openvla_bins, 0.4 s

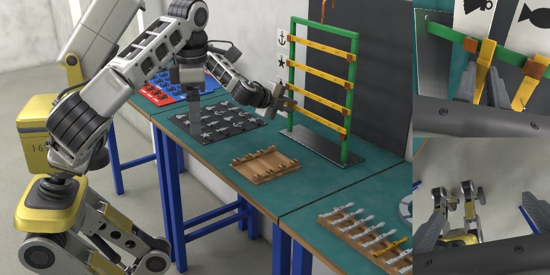R -23 -46 979, 5 88 46, 4 46 -89, 110. L 277 -104 1530, 79 14 60, 33 -92 -23, 16. Base. Camera 1530, -5 -89 -46

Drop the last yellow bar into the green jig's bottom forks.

128 128 128 128 128 128 255 133 138 137 128 128 128 0 128 128 128
